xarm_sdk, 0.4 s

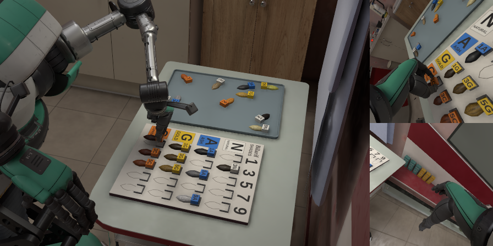R 420 -350 329, 0 0 -100, 100 0 0, 96, tips 15 -12 123, 21 106 124, 4 106 125, -13 107 122, -28 104 102. L 422 210 47, -13 -11 -98, -2 -99 12, 9, tips 16 -30 124, 16 -63 125, 7 -45 62, -10 -43 56, -22 -42 51. Base. Camera 752 -830 950, -19 76 -62, 97 26 2
right.set_servo_cartesian([419.7, -350.2, 328.6, -180.0, 0.0, 90.0])
right.set_gripper_position(850)
right.move_thumb(15.0, -12.0, 123.1)
right.move_index(21.1, 105.6, 124.2)
right.move_middle(4.0, 106.3, 125.3)
right.move_ring(-12.5, 106.7, 121.6)
right.move_little(-28.1, 104.4, 102.2)
left.set_servo_cartesian([421.8, 210.5, 47.3, 173.2, 7.5, -1.8])
left.set_gripper_position(81)
left.move_thumb(15.9, -29.7, 123.8)
left.move_index(16.5, -62.7, 125.0)
left.move_middle(6.6, -45.1, 62.2)
left.move_ring(-10.0, -42.9, 56.0)
left.move_little(-22.0, -41.9, 50.8)
base.move(0.0, 0.0, 0.0)

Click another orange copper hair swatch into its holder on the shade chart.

right.set_servo_cartesian([419.6, -350.1, 328.6, -180.0, 0.0, 90.0])
left.set_servo_cartesian([421.7, 210.4, 32.7, 172.7, 8.4, 1.1])
left.set_gripper_position(0)
left.move_thumb(18.8, -50.9, 116.7)
left.move_index(19.2, -41.7, 116.9)
left.move_ring(-10.1, -43.2, 56.0)
left.move_little(-21.6, -41.9, 50.7)
